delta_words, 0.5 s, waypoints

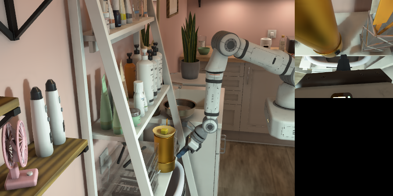R 136 775 1342, -62 78 11, 17 0 98, 0. Camera 813, -1 33 94, 100 2 0

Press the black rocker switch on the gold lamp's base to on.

R left 9 up 2 near 5
